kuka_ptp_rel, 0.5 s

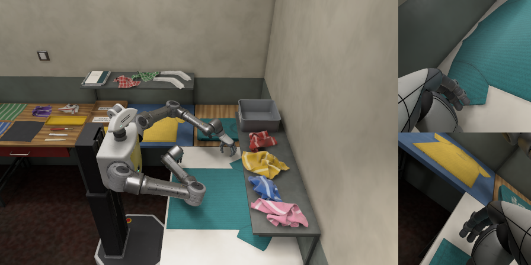R joints 74 14 -87 125 44 -59 43, 322 213 73, 0 0 -100, -1 100 0, 52, tips 13 16 134, 25 84 135, 6 84 135, -11 84 131. L joints 41 68 -49 106 63 -50 22, 670 348 62, -1 0 -100, -90 44 0, 50, tips 13 -17 134, 25 -83 135, 6 -83 135, -11 -82 131. Torso joints 666. Base. Camera 502 -1286 1485, -1 80 -61, 100 2 0

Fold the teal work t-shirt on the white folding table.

R: PTP_REL {A1 -1.82, A2 -0.94, A3 -1.56, A4 -1.24, A5 -2.26, A6 0.35, A7 -0.17}
R: GRIP(45.2)
R: SET_thumb({thumb_x 0.1, thumb_y 2.4, thumb_z 0.3})
R: SET_index({index_x 0.0, index_y 0.1, index_z 0.5})
R: SET_middle({middle_x 0.0, middle_y 0.6, middle_z 0.0})
L: PTP_REL {A1 4.65, A2 -8.30, A3 -1.50, A4 -11.40, A5 -3.88, A6 -1.96, A7 2.48}
L: GRIP(45.6)
L: SET_thumb({thumb_x 0.4, thumb_y -5.4, thumb_z 0.1})
L: SET_index({index_x -0.7, index_y 1.4, index_z 0.0})
L: SET_middle({middle_x 0.0, middle_y 1.4, middle_z 0.0})
